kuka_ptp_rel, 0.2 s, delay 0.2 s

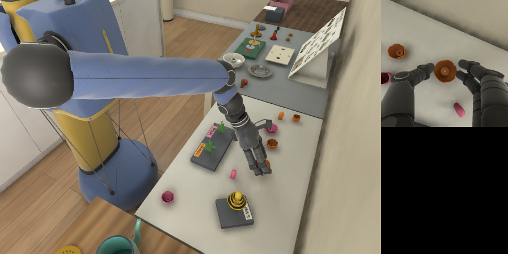R joints 119 29 -122 103 -54 -10 -126, 925 -116 56, 54 6 -84, 28 -95 11, 52, tips 0 -35 180, 15 41 179, -15 39 181. Torso joints 528. Base. Camera 939 -704 749, -32 63 -70, 89 46 0

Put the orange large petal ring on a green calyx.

PTP_REL {A1 2.91, A2 0.62, A3 0.04, A4 4.80, A5 -3.73, A6 0.06, A7 7.93}
GRIP(48.3)
SET_torso({t1 1.0})
